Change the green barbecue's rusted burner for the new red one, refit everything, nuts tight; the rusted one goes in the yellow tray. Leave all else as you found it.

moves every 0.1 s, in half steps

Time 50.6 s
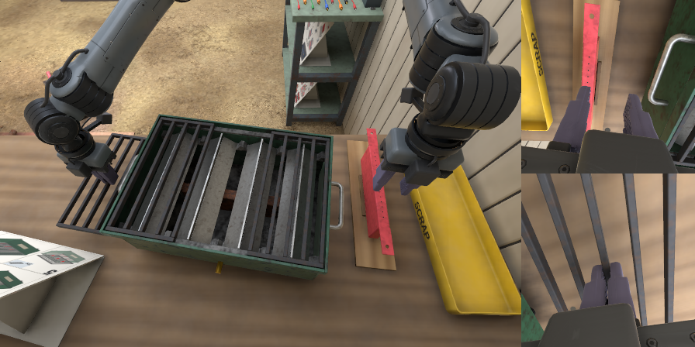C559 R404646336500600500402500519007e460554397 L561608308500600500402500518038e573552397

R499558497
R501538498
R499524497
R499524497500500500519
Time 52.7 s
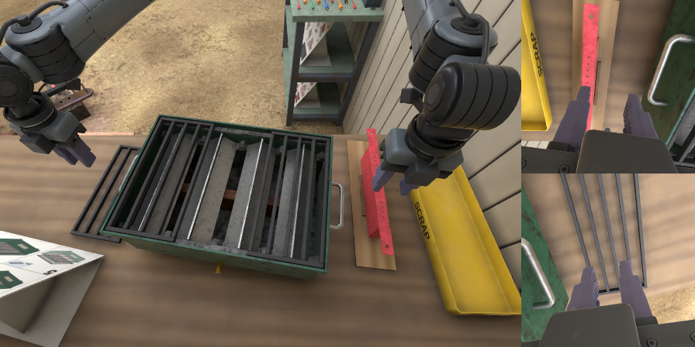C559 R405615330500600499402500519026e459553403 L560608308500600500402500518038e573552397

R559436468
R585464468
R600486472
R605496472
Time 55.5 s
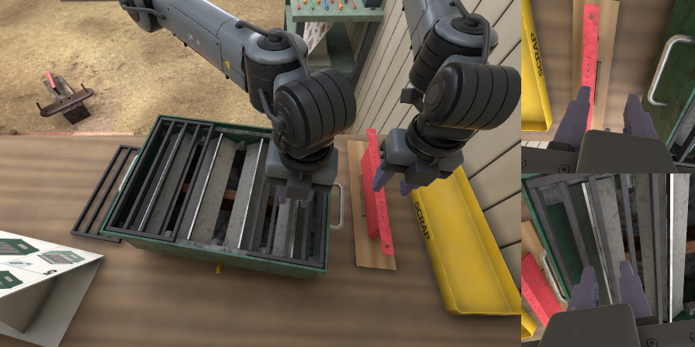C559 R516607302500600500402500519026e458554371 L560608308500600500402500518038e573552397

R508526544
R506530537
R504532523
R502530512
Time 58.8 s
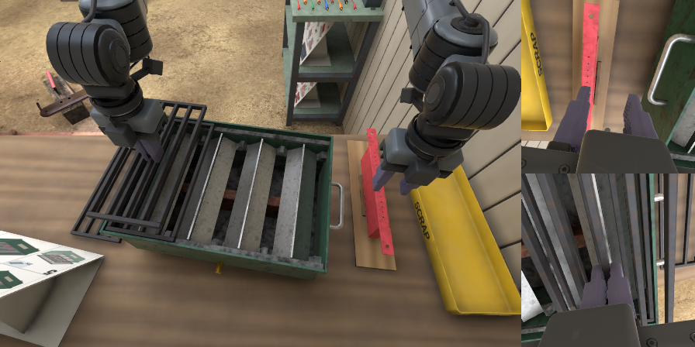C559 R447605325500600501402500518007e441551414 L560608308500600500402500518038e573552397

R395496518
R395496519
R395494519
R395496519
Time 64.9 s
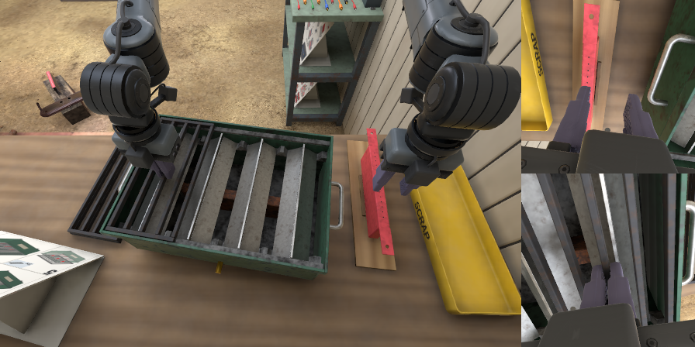C559 R452617323500600500402500518007e444552411 L560608308500600500402500518038e573552397

hold
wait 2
R500480500
R496456500
R472438504
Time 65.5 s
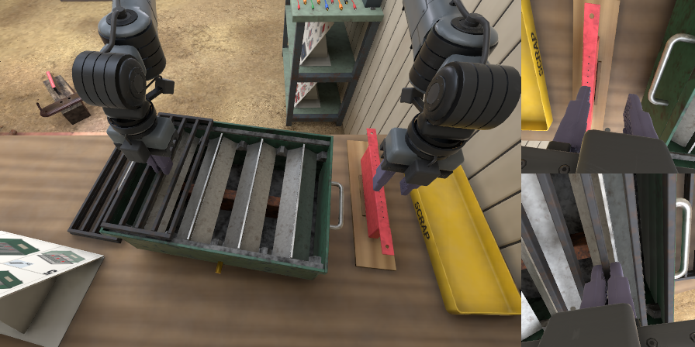C559 R451612323500600500402500519007e442552412 L561608308500600500402500518038e573553397

R447434508
R420456515
R405482520
R398494523
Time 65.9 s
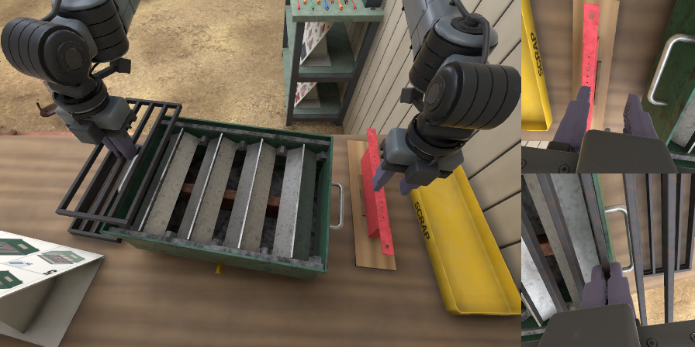C559 R433605327500600500402500518007e447551415 L560608308500600500402500518038e573552397

R396496522
R394498521
R398504521
R416530520
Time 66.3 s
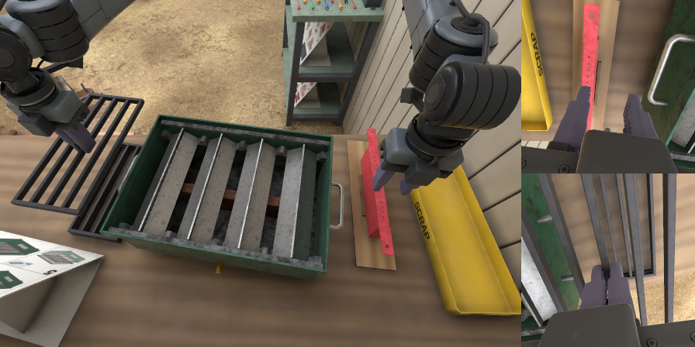C559 R411607332500600500402500518007e457552410 L560608308500600500402500518038e573552397

R437562517
R466584514
R488594508
R498598504
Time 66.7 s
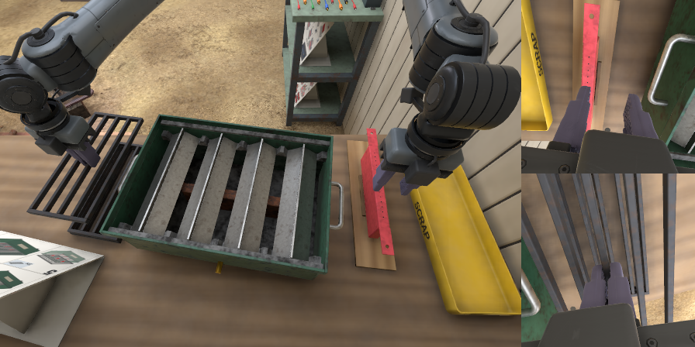C559 R404627335500600500402500519007e462553402 L561608308500600500402500518038e573552397

R499596502
R498588499500500500500
R499574497
R499552497
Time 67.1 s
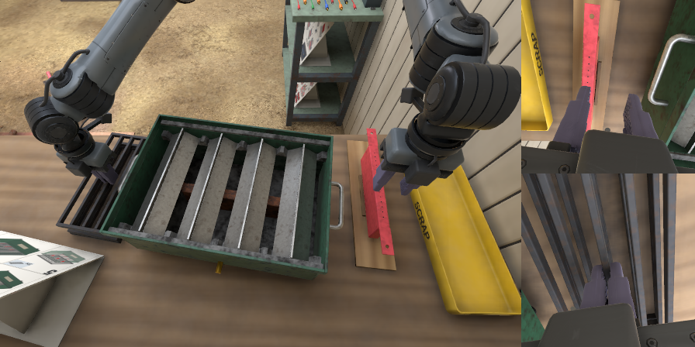C559 R405647336500600500402500519007e462554395 L561608308500600500402500518038e573552397

R499532497
R499522497
R498522499500500500519
R498514499
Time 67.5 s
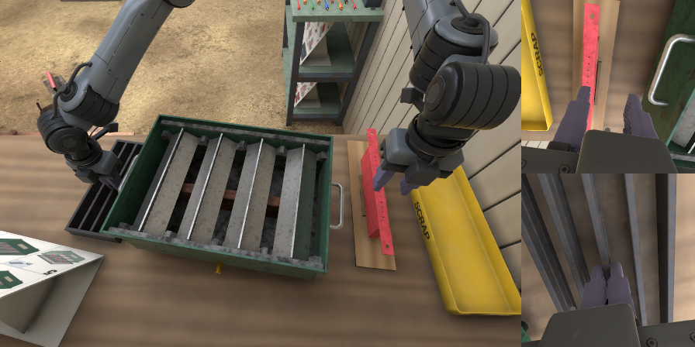C559 R404653335500600500402500519006e460555392 L561608308500600500402500518038e573552397

R498502499
R500502500
hold
hold
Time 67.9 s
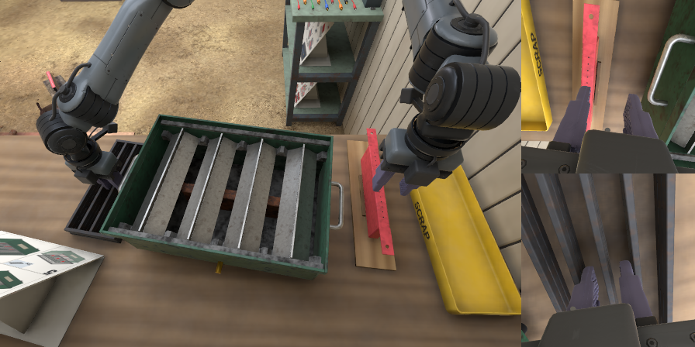C559 R404653335500600500402500519026e460555392 L560608308500600500402500518038e573552397

hold
hold
hold
R500478500
R500452500
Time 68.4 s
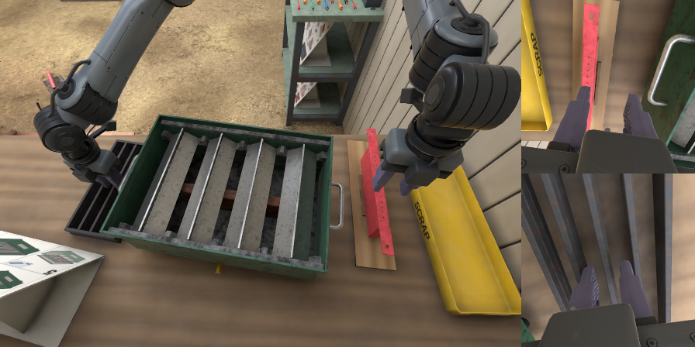C559 R404650335500600500402500519026e460554393 L560608307500600500402500518038e573552397

R500428500
R500410500
R499400497
R499396493
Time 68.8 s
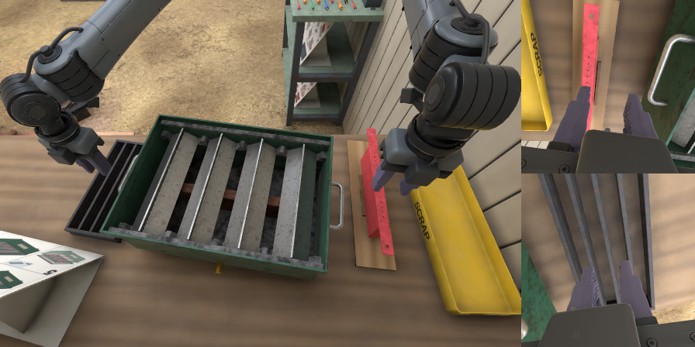C559 R404630335500600500402500518026e463553400 L560608308500600500402500518038e573552397

R499396487
R506398481
R530410475
R556430473500500500504
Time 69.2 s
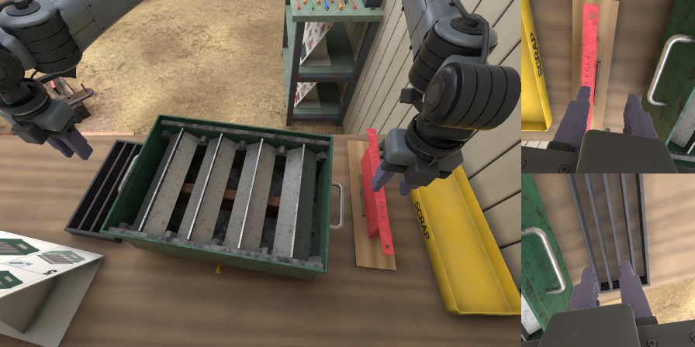C559 R409608330500600500402500519026e458553406 L560608307500600500402500518038e573552397

R582460475
R597486475
R603498475
R603500475
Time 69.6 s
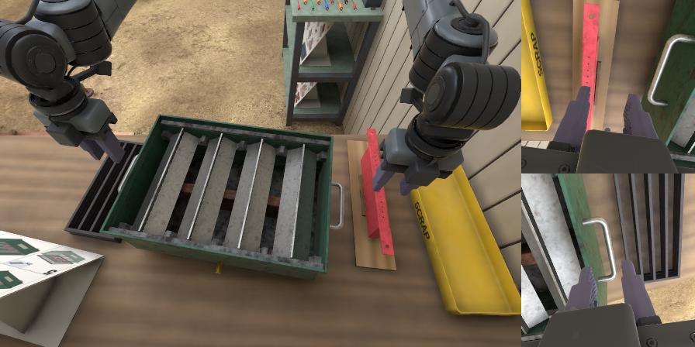C559 R430605325499600500402499518030e449551413 L560608308500600500402500518038e573552397

R605502476
R606502474
R605502476
R603502475
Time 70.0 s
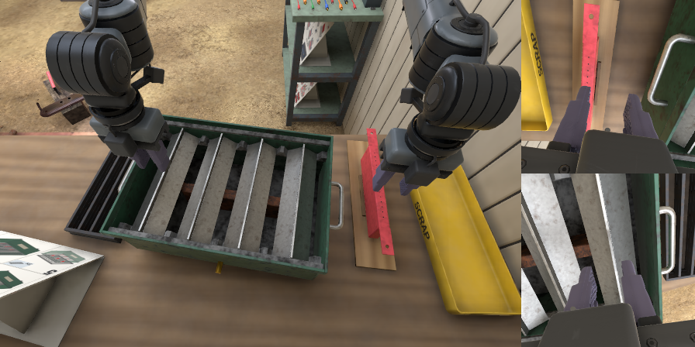C559 R453605320499600500402499519030e439552410 L560608308500600500402500518038e573552397

R605502476501500498500
R605500476
R605500476
R605502476
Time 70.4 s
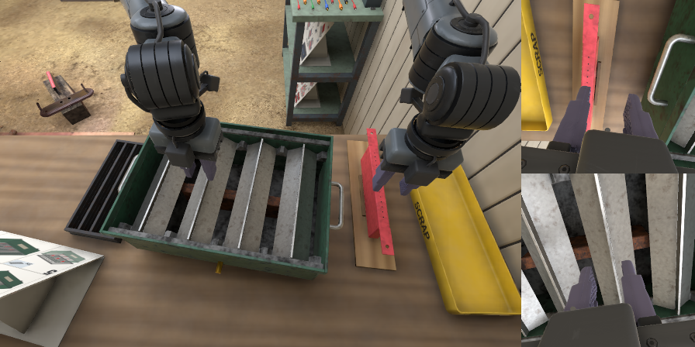C559 R476605314499600500402499519030e437554397 L560608308500600500402500518038e573552397

R603502475
R603500475
R605500476
R602500477
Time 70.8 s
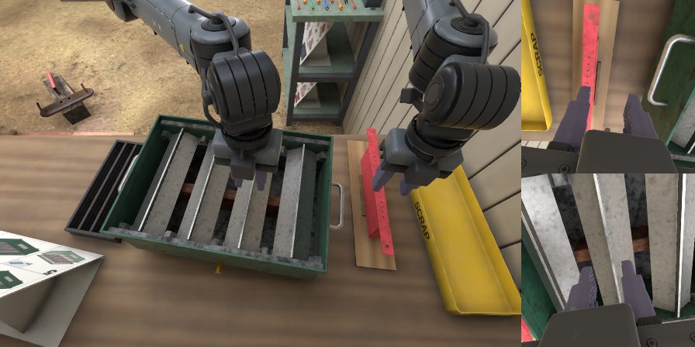C559 R496606310499600500402499519030e445556383 L560608308500600500402500518038e573552397

R598500477
R591500479
R571500484
R548500489
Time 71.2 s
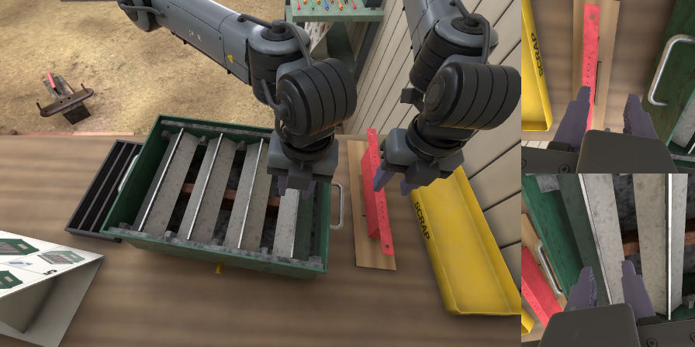C559 R516606305499600500402499519030e456554372 L561608307500600500402500518038e573552397

R523500496
hold
hold
hold
hold
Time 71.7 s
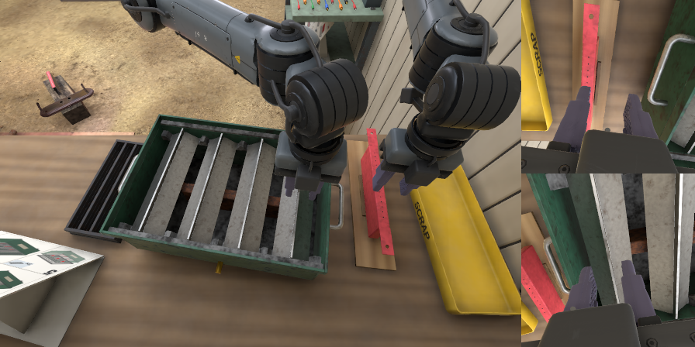C559 R519606305500600500402500519030e458554371 L560608308500600500402500518038e573552397

hold
R503520510
R504540521
R505550526
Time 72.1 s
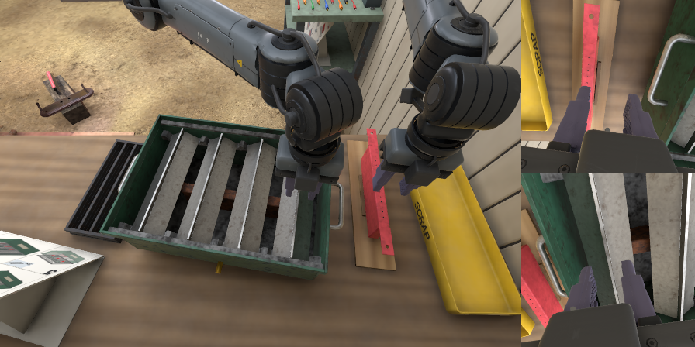C559 R519611308500600500402500519030e459554373 L560608308500600500402500518038e573552397

R504550523
R503544514
R500538504500500500470
R500522500
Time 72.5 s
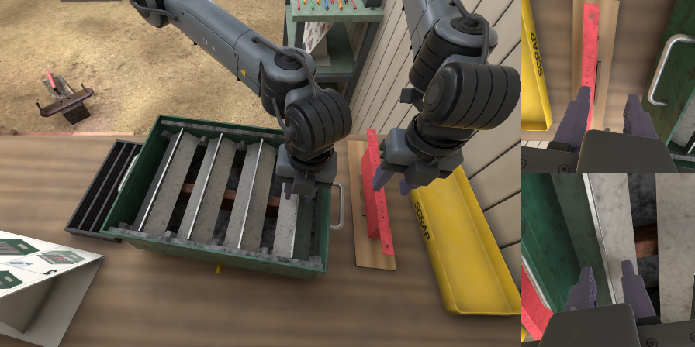C559 R520621310500600500402500519030e460554376 L560608308500600500402500518038e573552397

R500508500
R500502500
hold
hold
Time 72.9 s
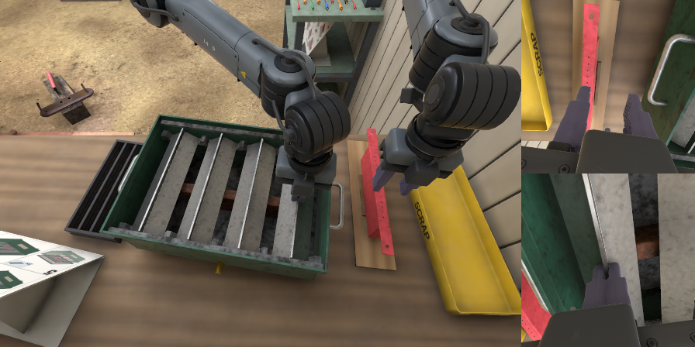C559 R520621310500600500402500518004e460554376 L560608308500600500402500518038e573552397

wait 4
R499498497
hold
hold
hold
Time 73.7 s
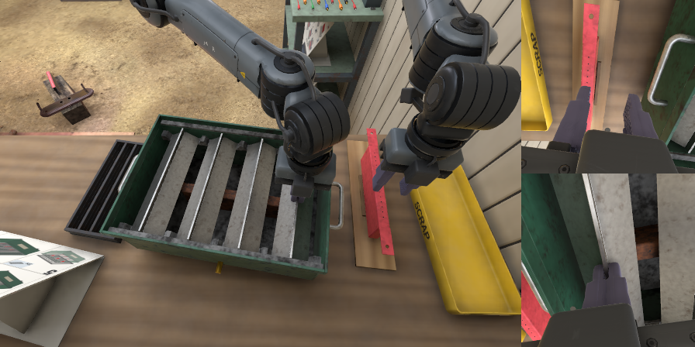C559 R520621310500600500402500519004e460554376 L560608308500600500402500518038e573552397

R501476498
R500450500
R488428502
R470420505
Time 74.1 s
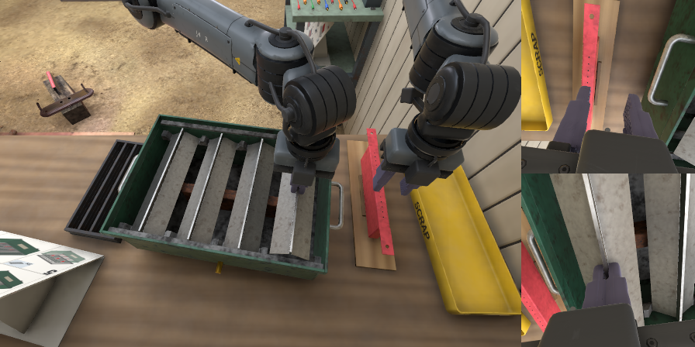C559 R518609310500600500402500518004e457554375 L560608308500600500402500518038e573552397

R437446511
R409480517
R394498521
R395498519
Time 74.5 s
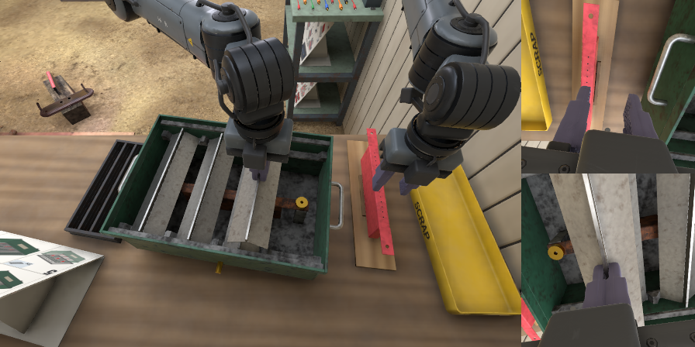C559 R498605314500600500402500518004e444556383 L560608308500600500402500519038e573552397

R395498519
R393500519
R395500519
R395498519
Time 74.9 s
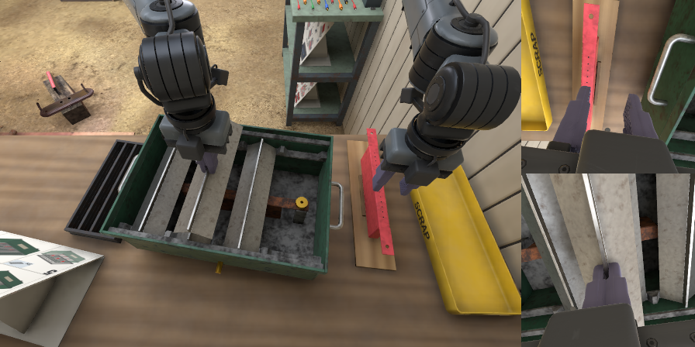C559 R474605318500600500402500518004e436554398 L560608308500600500402500518038e573552397

R395498519
R393500519
R395500518
R395498518
